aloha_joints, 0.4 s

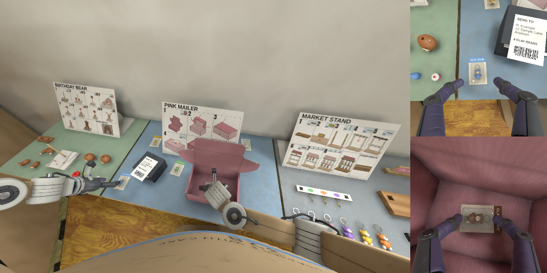R joints 18 3 -76 85 34 -78 132, 333 -28 23, 43 1 -90, 2 -100 -1, 55, tips 0 -38 146, 0 34 147. L joints -19 73 -15 113 -32 -27 172, 321 441 89, 46 -8 -88, -16 -99 1, 56, tips 0 37 146, 0 -36 147. Torso joints 627. Base. Camera 91 5 692, 64 2 -77, 3 -100 0
[-0.328, 1.273, -0.262, 1.968, -0.553, -0.475, 2.994, 0.44, 0.000, 0.037, 0.146, 0.000, -0.036, 0.147, 0.314, 0.051, -1.331, 1.488, 0.588, -1.354, 2.307, 0.44, 0.000, -0.038, 0.146, 0.000, 0.034, 0.147, 0.627, 0.000, 0.000, 0.000]

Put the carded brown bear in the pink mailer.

[-0.328, 1.273, -0.262, 1.968, -0.553, -0.475, 2.994, 0.44, 0.000, 0.037, 0.146, 0.000, -0.036, 0.147, 0.314, 0.052, -1.331, 1.488, 0.589, -1.354, 2.307, 0.50, 0.000, -0.042, 0.146, 0.000, 0.039, 0.146, 0.627, 0.000, 0.000, 0.000]
